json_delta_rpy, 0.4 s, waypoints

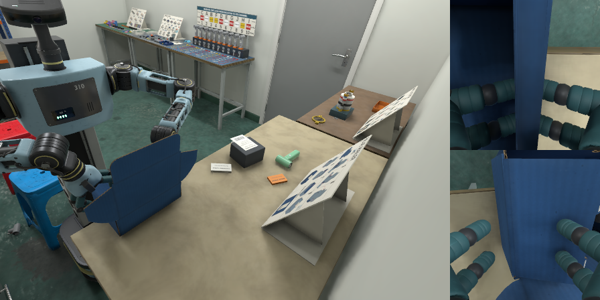R 479 -96 914, 1 34 -94, 3 94 34, 62, tips 18 -40 125, 19 38 125, -19 40 124, -19 -40 124. L 482 131 816, 0 0 -100, 1 100 0, 4, tips 19 11 107, 19 -9 105, -19 -9 105, -19 10 106. Base. Camera 1045 -247 1460, -50 64 -58, 75 65 7

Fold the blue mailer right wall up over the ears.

{"right": {"position": {"x": 0.1, "y": 12.2, "z": -31.1}, "rotation": {"roll": -3.8, "pitch": 0.1, "yaw": 0.0}, "grip": 0.60, "thumb": {"thumb_x": 0.0, "thumb_y": -0.2, "thumb_z": 0.0}, "index": {"index_x": 0.0, "index_y": 5.1, "index_z": -0.2}, "middle": {"middle_x": 0.0, "middle_y": 0.6, "middle_z": 0.0}, "ring": {"ring_x": 0.0, "ring_y": 0.0, "ring_z": 0.6}}, "left": {"position": {"x": 0.1, "y": -0.2, "z": -0.5}, "grip": 0.00, "thumb": {"thumb_x": 0.0, "thumb_y": -5.1, "thumb_z": -3.3}, "index": {"index_x": 0.0, "index_y": 8.1, "index_z": -5.3}, "middle": {"middle_x": 0.0, "middle_y": 10.0, "middle_z": -8.0}, "ring": {"ring_x": 0.0, "ring_y": -10.9, "ring_z": -9.0}}, "base": {"forward": 0.0, "left": 0.1, "turn_left": 0.0}}
